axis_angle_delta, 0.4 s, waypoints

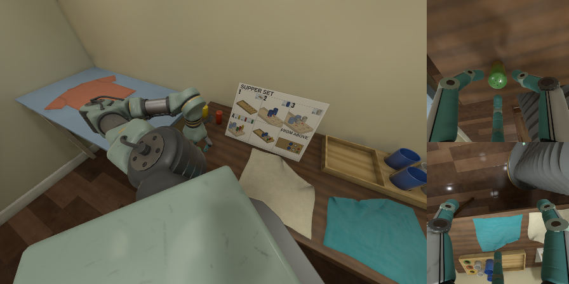R 392 -223 278, 0 0 -100, 0 100 0, 142, tips 0 -82 147, 71 41 147, -71 41 147. L 152 456 96, -1 0 -100, 79 -61 -1, 57, tips 0 37 147, 32 -18 147, -32 -18 147. Base. Head 65 50. Camera 56 71 601, 27 59 -77, 91 -42 0

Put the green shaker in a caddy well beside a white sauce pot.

right position: -0.1 0.0 0.0
left position: -0.1 -0.1 -2.8; rotation: -0.44 -0.89 0.13 0.1; gripper: 5.8; thumb: 0.0 0.1 0.0; index: 0.0 0.0 0.0; middle: 0.0 0.0 0.0
base: 0.0 0.0 0.0
